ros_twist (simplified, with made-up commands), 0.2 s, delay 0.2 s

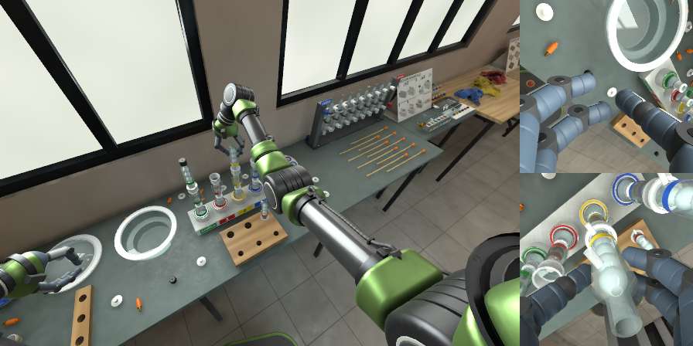R 749 -22 1124, -4 -12 -99, -17 -98 13, 21, tips 0 -18 143, 12 21 146, -12 21 146. L 389 430 1111, 37 -16 -91, 83 -38 41, 9, tips 0 16 145, 12 -17 147, -12 -2 144. Base. Camera 114 -13 1691, 66 -12 -74, -18 -98 0

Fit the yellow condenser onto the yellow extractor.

right_twist: {linear: {x: 0.000, y: 0.000, z: 0.000}, angular: {x: 0.00, y: 0.00, z: 0.00}}
right_gripper: {position: 0.000}
right_thumb: {thumb_x: 0.000, thumb_y: -0.111, thumb_z: 0.072}
right_index: {index_x: 0.000, index_y: 0.100, index_z: 0.050}
right_middle: {middle_x: 0.000, middle_y: 0.110, middle_z: 0.055}
left_twist: {linear: {x: 0.000, y: 0.000, z: 0.000}, angular: {x: 0.00, y: 0.00, z: 0.00}}
left_gripper: {position: 0.009}
left_thumb: {thumb_x: 0.000, thumb_y: 0.000, thumb_z: 0.000}
left_index: {index_x: 0.000, index_y: 0.000, index_z: 0.000}
left_middle: {middle_x: 0.000, middle_y: 0.000, middle_z: 0.000}
cmd_vel: {linear: {x: 0.000, y: 0.000}, angular: {z: 0.00}}
